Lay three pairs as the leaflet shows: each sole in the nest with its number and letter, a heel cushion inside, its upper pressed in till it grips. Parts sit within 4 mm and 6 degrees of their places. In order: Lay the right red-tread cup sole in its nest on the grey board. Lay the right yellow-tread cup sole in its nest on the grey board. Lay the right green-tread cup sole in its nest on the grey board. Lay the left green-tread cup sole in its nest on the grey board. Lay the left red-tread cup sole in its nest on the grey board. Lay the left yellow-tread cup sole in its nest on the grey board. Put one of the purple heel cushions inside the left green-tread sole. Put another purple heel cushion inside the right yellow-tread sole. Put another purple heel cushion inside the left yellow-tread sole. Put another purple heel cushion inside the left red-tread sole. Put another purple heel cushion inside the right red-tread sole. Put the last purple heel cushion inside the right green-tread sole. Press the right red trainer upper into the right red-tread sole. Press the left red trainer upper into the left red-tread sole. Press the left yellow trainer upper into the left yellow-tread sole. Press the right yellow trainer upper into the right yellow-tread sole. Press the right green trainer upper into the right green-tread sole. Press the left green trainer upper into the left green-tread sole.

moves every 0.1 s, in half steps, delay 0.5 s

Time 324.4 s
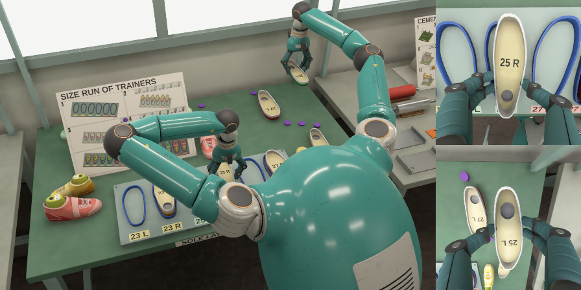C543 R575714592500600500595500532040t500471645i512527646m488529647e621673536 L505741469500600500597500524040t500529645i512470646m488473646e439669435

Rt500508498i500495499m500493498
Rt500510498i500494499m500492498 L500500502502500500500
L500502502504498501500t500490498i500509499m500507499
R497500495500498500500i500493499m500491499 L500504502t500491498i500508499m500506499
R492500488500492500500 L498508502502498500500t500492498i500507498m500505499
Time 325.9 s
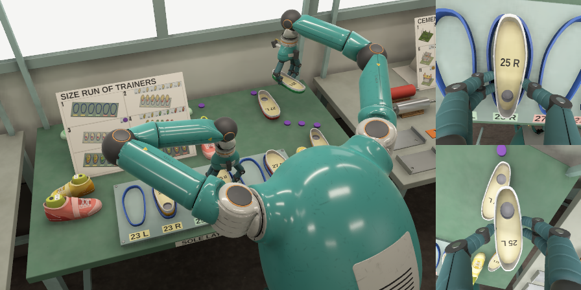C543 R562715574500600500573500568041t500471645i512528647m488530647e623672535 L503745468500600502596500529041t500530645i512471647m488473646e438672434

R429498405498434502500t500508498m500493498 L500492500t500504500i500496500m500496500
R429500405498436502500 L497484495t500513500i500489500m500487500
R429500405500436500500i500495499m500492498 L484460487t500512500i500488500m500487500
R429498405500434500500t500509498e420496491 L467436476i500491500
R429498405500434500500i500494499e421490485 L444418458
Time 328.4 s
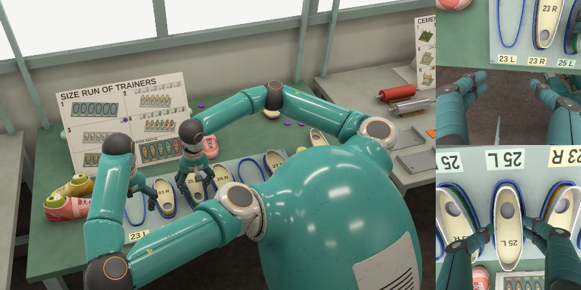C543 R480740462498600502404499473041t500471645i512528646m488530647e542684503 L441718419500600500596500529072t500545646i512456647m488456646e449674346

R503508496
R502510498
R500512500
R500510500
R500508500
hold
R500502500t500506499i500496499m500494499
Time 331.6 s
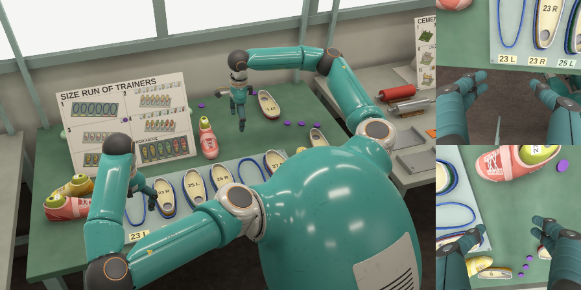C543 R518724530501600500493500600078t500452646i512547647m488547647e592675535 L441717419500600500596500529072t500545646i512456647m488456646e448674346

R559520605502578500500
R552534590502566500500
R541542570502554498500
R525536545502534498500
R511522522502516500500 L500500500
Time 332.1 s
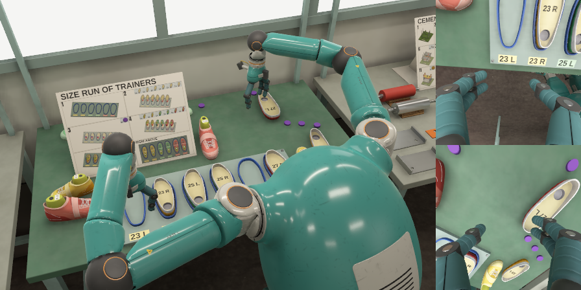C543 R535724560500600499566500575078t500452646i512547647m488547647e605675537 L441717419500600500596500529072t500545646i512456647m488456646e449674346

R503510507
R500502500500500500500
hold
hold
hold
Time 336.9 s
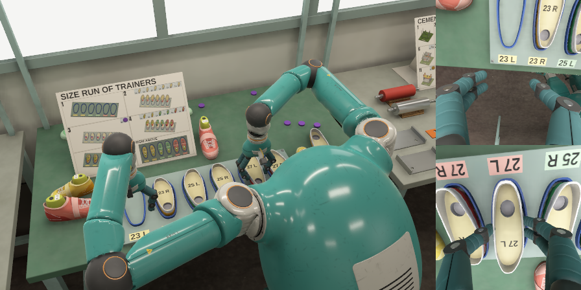C543 R528739474500600500403500475045t500469645i512530646m488532646e576684531 L441718419500600500596500529072t500545646i512456647m488456646e448674346

R499502504502498502500t500510498m500491499
R497504504t500508499i500494499m500493499
R498506502502498502500t500506499i500496499m500495499
R500510502t500504499i500497499m500496499
R500514502502500500500t500503499i500498499m500497499
R500514500t500502500i500499500m500498500
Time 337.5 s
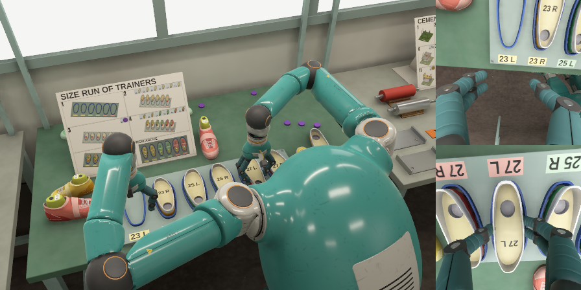C543 R528740474500600500403500474045t500469645i512530646m488532647e576684531 L441718419500600500596500529072t500545646i512456647m488456646e448674346

R500512500t500504500i500498500m500497500
R500510500t500507498i500496499m500495499
Rt500509498i500494499m500493499
R500502498t500504499i500497499m500496499
Rt500499500i500501500m500500501
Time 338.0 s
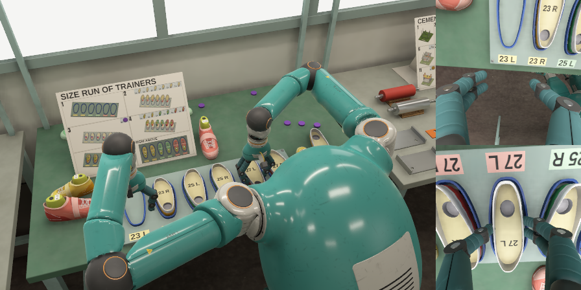C543 R527742475499600501404499473045t500468646i512530646m488532647e576686532 L441718419500600500596500529072t500545646i512456647m488456646e448674346

R500498500t500498500i500502500m500502500
Rt500497500i500503500m500503500
R500496500t500496500i500504500m500504499
R502490500t500492500i500508500m500507499
R509472508t500487500i500513501m500512500
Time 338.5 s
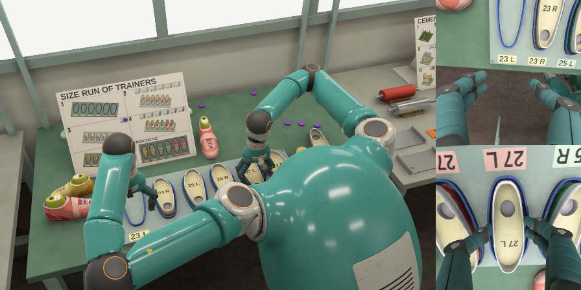C543 R527744475499600502404499473046t500468645i512530646m488533647e576687532 L441718419500600500596500529072t500545646i512456647m488456646e448674346

R523446518i500512500m500509500
R543430534500502500500t500497500i500504500m500502500
R566426552500504500500t500502500
R584440565
R594464570498504498500
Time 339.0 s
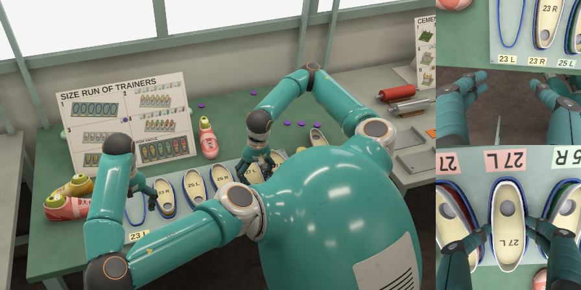C543 R528743475499600502404499473056t500463646i512535646m488537647e576686532 L441718419500600500596500529072t500545646i512456647m488456646e448674346

R597484573498506498500
R597494573e654496487
R597498573500504498500e655490469
R597500575500506498500
R597508573
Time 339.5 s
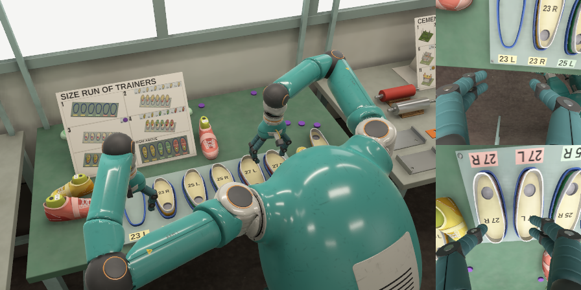C543 R542726486498600502403498475071t500456646i512543647m488543647e596677536 L441718419500600500596500529072t500545646i512456647m488456646e448674346

R595518573500504498500
R586530565500504498500
R570544552500504498500
R549544537
R527530521
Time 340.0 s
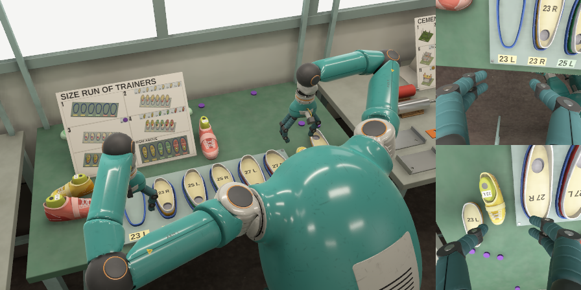C543 R568724506499600500402499479070t500456646i512543647m488543647e639676531 L441718419500600500596500529072t500545646i512456647m488456646e449674346

R511514510
R503504505
hold
hold
R498504500
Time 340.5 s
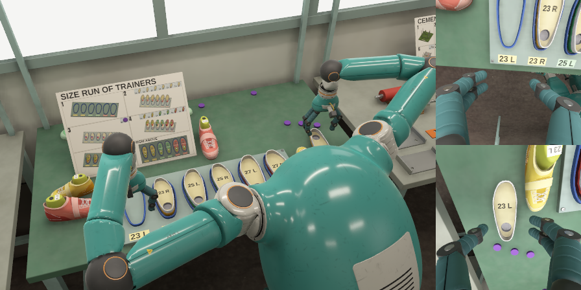C543 R589733522500600500402500483070t500456646i512543647m488543647e664672514 L441718419500600500596500529072t500545646i512456647m488456646e448674346

R496512499500502500500
R496528499
R496542499
R498548500
R500546500t500504500i500496500m500496500
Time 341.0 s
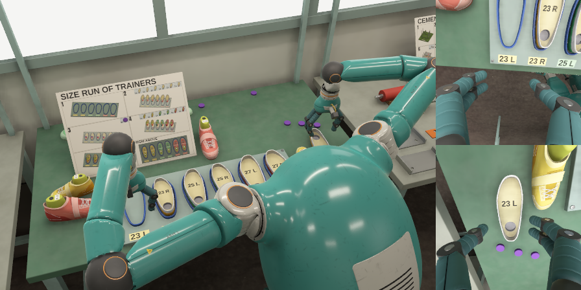C543 R591735523500600500402500483070t500456646i512543647m488543647e665672512 L441718419500600500596500529072t500545646i512456647m488456646e448674346

R500532500t500512500i500488500m500488500
R500516500i500488500m500488500
R500506500t500512500i500488500m500488500
Rt500502500i500499500m500499500
R500500500498500500500t500506498i500496499m500498499
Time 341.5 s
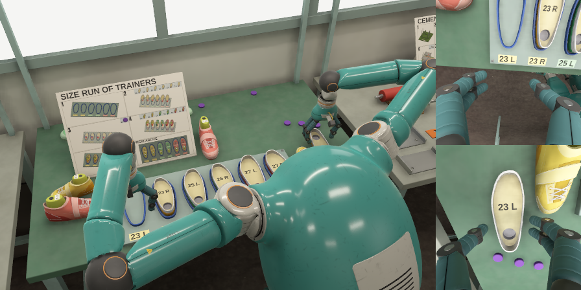C543 R590744523500600500401500484070t500456646i512543647m488543647e663675515 L441718419500600500596500529072t500545646i512456647m488456646e448674346

Rt500511497i500492498m500495498
R502494498t500513497i500490498m500492498
R504480499t500513497i500487498m500490498
R504454501
R504430501t500512497i500487498m500490499
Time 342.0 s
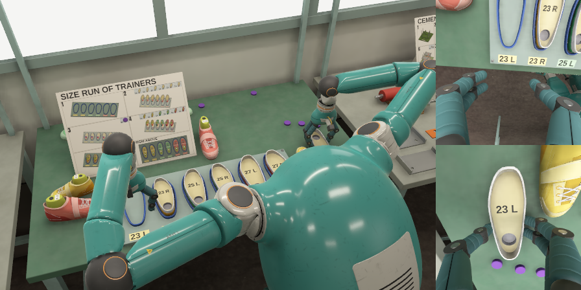C543 R590748523500600500401500483049t500467646i512534647m488532647e663676515 L441718419500600500596500529072t500545646i512456647m488456646e448674346

R504410503t500513497
R502402502
R500408502
R498420500
R498446500t500513497i500488498m500491498
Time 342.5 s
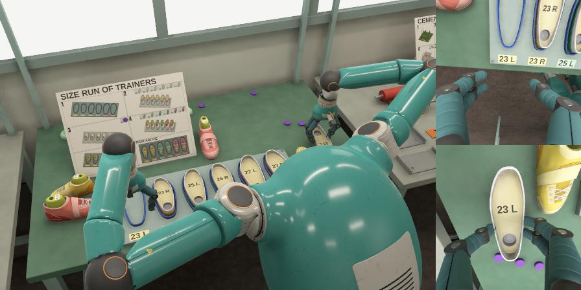C543 R591741523500600500401500483043t500470645i512531646m488529646e664674514 L441718419500600500596500529072t500545646i512456647m488456646e448674346

R500472500
hold
R500498502
hold
hold
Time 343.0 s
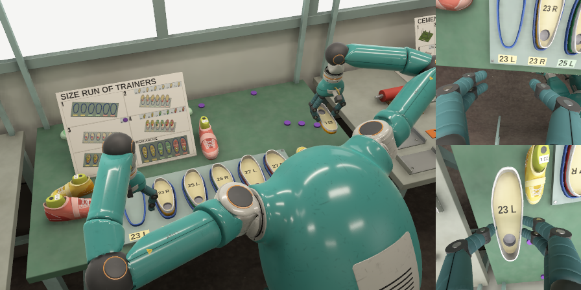C543 R591717523500600500401500483039t500472645i512529646m488527646e664670512 L441718419500600500596500529072t500545646i512456647m488456646e448674346

hold
B503504506
B508511516
R496500499 B513520527
B517526536
B519530542
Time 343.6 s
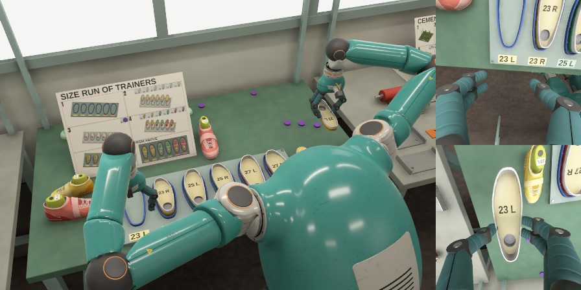C543 R591715523500600499401500483036t500473645i512528647m488526646e664670513 L441718419500600500596500529072t500545646i512456647m488456646e448674346

B520532544
B520532544
B518529540
Rt500510497 B515524534
B512517525
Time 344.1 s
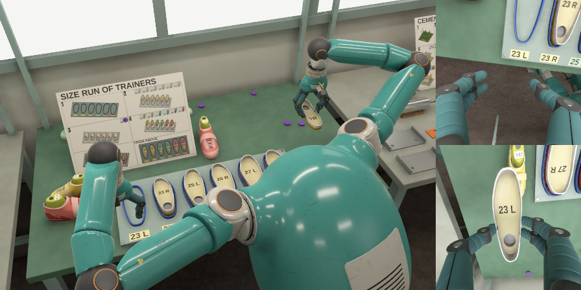C543 R574715525500600499403500476036t500474645i512528647m488526646e647670520 L432717410500600500593500536072t500545646i512456647m488456646e444674338

B507509514
hold
hold
hold
hold
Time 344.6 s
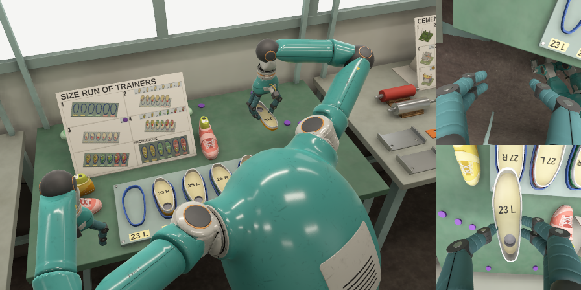C543 R536715524500600499408500461036t500474645i512528647m488526646e609670530 L413718388500600500586500550072t500545646i512456647m488456646e438674319

hold
hold
hold
R496500497500496500500
R489500492500492500500
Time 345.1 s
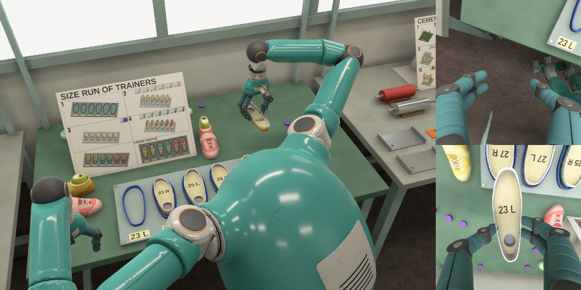C543 R531715523500600499409500459036t500474645i512528647m488526646e603670531 L412717385500600500585500552072t500545646i512456647m488456646e437674316

R475500482500478500500
R457500468500464500500
R437500455498446500500
R422500442498434500500
R415500437498428500500e366528538
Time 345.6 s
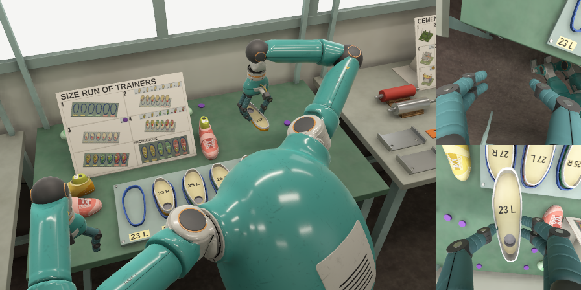C543 R530715523500600499410500457036t500474645i512528647m488526646e603670532 L412718385500600500585500552072t500545646i512456647m488456646e437674316

R412500435498424500500e363508520
R412500435498424500500e368490502
R412500435498424500500e374482489
R412500435498424500500e382476478
R412500435498424500500t500509498i500490497e384480468
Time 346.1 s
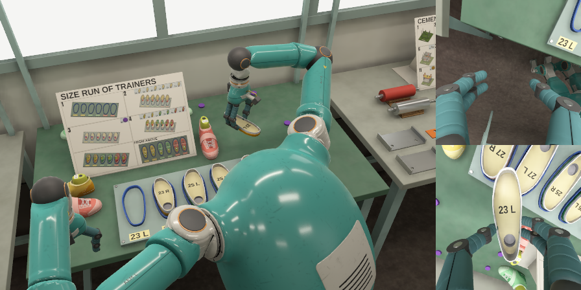C543 R514715511501600499438500421036t500474645i512527647m488526646e582676541 L411718385500600500585500552072t500545646i512456647m488456646e437674316

R412498435498424500500e389478459
R412500435500424500500e394482452
R412502435500422500500e399492447
R412502435498422500500e409482438
R412504435498424500500e416484433
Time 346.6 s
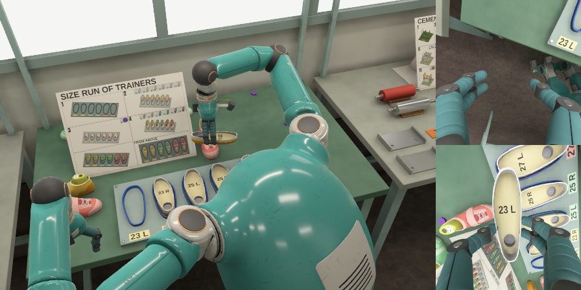C543 R490715493504600499506499400036t500474645i512527647m488526646e546674541 L411718385500600500585500552072t500545646i512456647m488456646e437674316

R412512435500424502500i500492498m500494499
R412532435500424502500
R414554435500424502500
R415574437500424502500t500509498e434540424
R419584440502428502500m500495498
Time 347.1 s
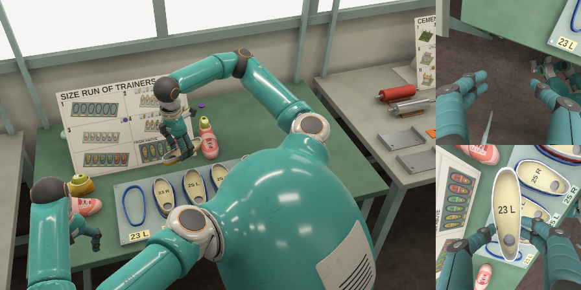C543 R465715475505600502571498430036t500473645i512527646m488525646e517670527 L411718385500600500585500552072t500545646i512456647m488456646e437674316

R431578450502440502500i500492498
R450566461500454502500
R469542477500472502500
R485522491500488502500t500511497i500491498m500493499
R494508497t500512497
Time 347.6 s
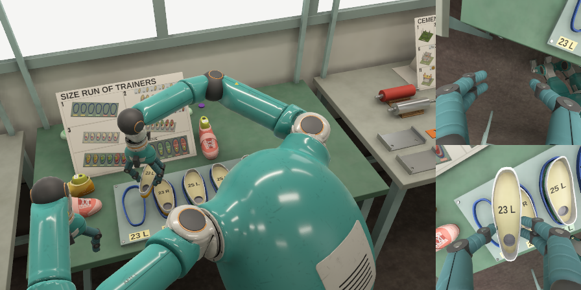C543 R441728457503600506600497494036t500473645i512527646m488525646e496676506 L411718385500600500585500552072t500545646i512456647m488456646e437674316

Rt500513496i500489497m500491498
hold
Rt500511497i500490497m500492498
Ri500490498m500493499
R500500500498500500500t500510498i500491498
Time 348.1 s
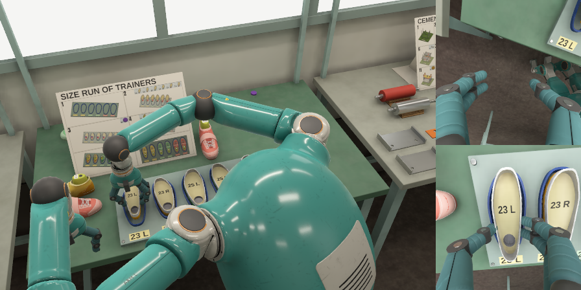C543 R431741450501600507597498524036t500473646i512527646m488525646e488685493 L411718385500600500585500552072t500545646i512456647m488456646e437674316

R502500500496500501500
R502504498496500501500t500509498m500494498
R502506498496500501500t500508498i500492498m500495498
R502508498t500506499i500494499m500496499
R500508500m500497499
R500510500
